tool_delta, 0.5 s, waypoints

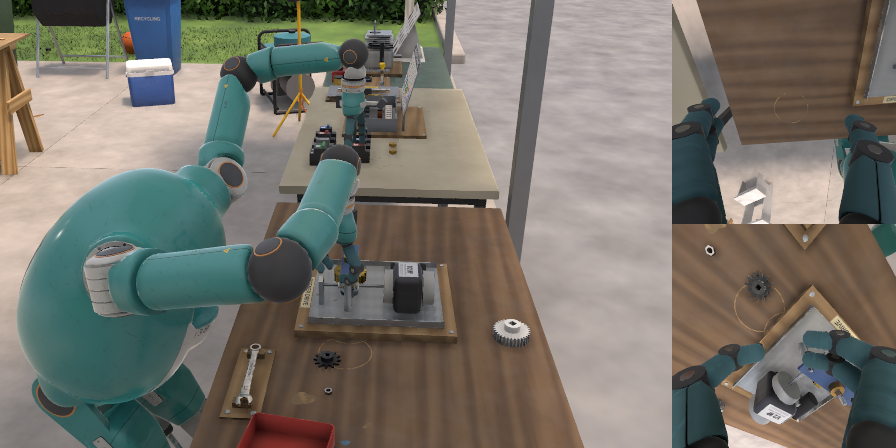R -4 674 1161, -5 100 5, -67 -7 74, 35, tips 0 -27 130, 12 25 131, -12 25 131. L 42 592 1666, 0 100 0, -21 0 -98, 126, tips 0 75 145, 12 -74 147, -12 -74 147. Base. Camera 829, 0 44 90, 100 0 0

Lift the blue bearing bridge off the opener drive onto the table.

R401572505500504433499t500500500i500499500m500499500 L500500500500500500500 B500500500
